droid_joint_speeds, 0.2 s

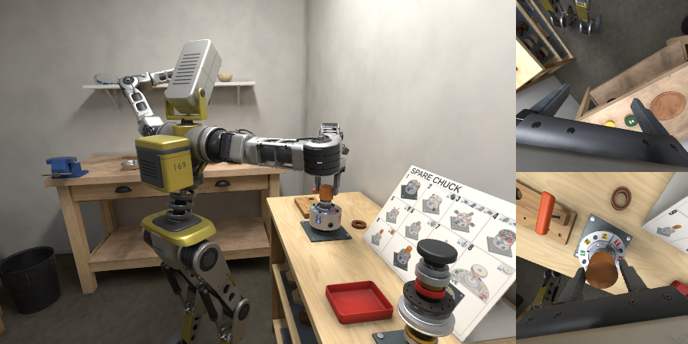R joints 74 96 -69 120 94 -94 -150, 311 -417 167, 0 0 -100, -8 -100 0, 60. L joints -4 131 31 101 137 -101 29, 331 316 410, 0 0 -100, 0 100 0, 110. Torso joints 431. Base. Camera -552 -799 509, 74 60 -28, 62 -78 -3

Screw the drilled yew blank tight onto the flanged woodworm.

[0.00, 0.00, 0.00, 0.00, 0.00, 0.00, -0.01, 0.81, 0.00, 0.00, 0.00, 0.00, 0.00, 0.00, 0.00, 0.00, 0.000, 0.000, 0.000, 0.00]
